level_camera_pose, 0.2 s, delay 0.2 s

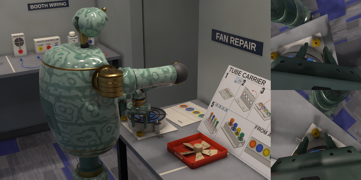R -13 840 1691, -1 100 0, -96 -1 29, 53. L -98 839 1886, 0 100 1, 15 -1 99, 52. Base. Camera 911, -1 36 93, 100 4 0
R497710673499600500404499529053 L475710721500600501515499599052 B500500500

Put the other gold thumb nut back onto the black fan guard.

R497713673 L475713721
